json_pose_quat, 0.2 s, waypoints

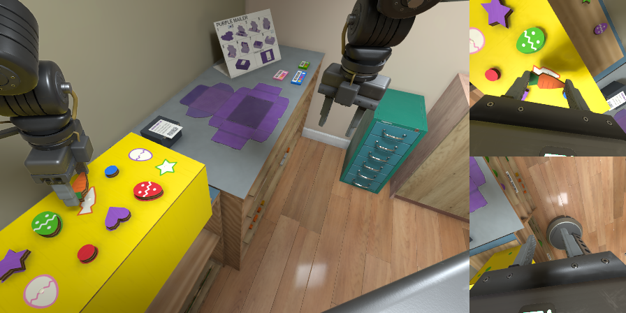R 436 -365 349, 0 0 -100, -81 -59 0, 50. L 480 186 307, 2 17 -98, 99 -12 0, 67. Base. Head -18 47. Camera 126 -26 674, 65 -21 -73, -31 -95 0
{"right": {"position": [0.436, -0.365, 0.349], "rotation": [0.001, 0.891, -0.454, 0.000], "gripper": 0.050}, "left": {"position": [0.480, 0.186, 0.307], "rotation": [0.059, -0.746, -0.660, -0.065], "gripper": 0.067}, "base": [0.000, 0.000, 0.000], "head": [-0.316, 0.817]}

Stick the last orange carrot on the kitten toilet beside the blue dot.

{"left": {"position": [0.479, 0.187, 0.297], "gripper": 0.063}}
